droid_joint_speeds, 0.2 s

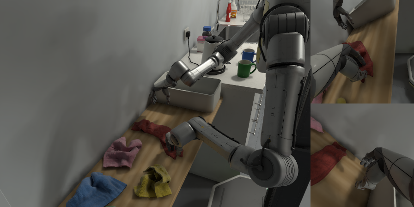R joints 32 24 -64 97 4 -74 71, 589 -39 91, -1 0 -100, 100 7 -1, 59, tips 12 13 134, 25 88 136, 6 89 135, -11 89 132. L joints -8 40 -33 115 40 -46 -19, 410 229 16, 3 -4 -100, -62 79 -5, 19, tips 16 -35 133, 24 -69 135, 7 -72 134, -11 -69 131. Torso joints 926. Camera 139 1014 818, 35 -77 -54, -92 -38 -6

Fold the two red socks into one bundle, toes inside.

[0.00, 0.00, 0.00, 0.01, 0.00, 0.00, 0.00, 0.43, 0.000, 0.000, 0.000, 0.000, 0.000, 0.000, 0.000, 0.000, 0.000, 0.000, 0.000, 0.000, -0.01, -0.02, 0.00, -0.01, 0.00, 0.05, -0.03, 1.00, 0.011, -0.088, -0.039, -0.009, 0.048, -0.015, 0.000, 0.025, -0.005, 0.000, 0.000, 0.000, 0.000]
